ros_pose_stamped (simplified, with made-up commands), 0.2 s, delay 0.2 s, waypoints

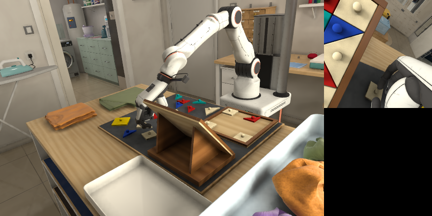R 787 46 53, -2 0 -100, 97 -24 -2, 11, tips 24 44 155, 25 90 156, 9 61 105, -14 57 94, -31 55 85. Base. Camera 1251 775 510, -53 -75 -40, -79 61 -10
pose: {position: {x: 0.7874, y: 0.0464, z: 0.0527}, orientation: {x: -0.786, y: -0.618, z: 0.008, w: 0.007}}
gripper: {position: 0.0107}
thumb: {thumb_x: 0.0245, thumb_y: 0.0435, thumb_z: 0.1549}
index: {index_x: 0.0249, index_y: 0.0898, index_z: 0.1564}
middle: {middle_x: 0.0092, middle_y: 0.0613, middle_z: 0.1053}
ring: {ring_x: -0.0142, ring_y: 0.0570, ring_z: 0.0939}
little: {little_x: -0.0306, little_y: 0.0555, little_z: 0.0847}
base: {forward: 0.0000, left: 0.0000, turn_left: 0.000}

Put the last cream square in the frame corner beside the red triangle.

pose: {position: {x: 0.8125, y: 0.0326, z: 0.0344}, orientation: {x: -0.765, y: -0.644, z: 0.001, w: 0.005}}
gripper: {position: 0.0104}
thumb: {thumb_x: 0.0246, thumb_y: 0.0436, thumb_z: 0.1550}
index: {index_x: 0.0248, index_y: 0.0897, index_z: 0.1563}
middle: {middle_x: 0.0091, middle_y: 0.0616, middle_z: 0.1049}
ring: {ring_x: -0.0142, ring_y: 0.0574, ring_z: 0.0928}
little: {little_x: -0.0298, little_y: 0.0551, little_z: 0.0842}
base: {forward: 0.0000, left: -0.0005, turn_left: 0.000}
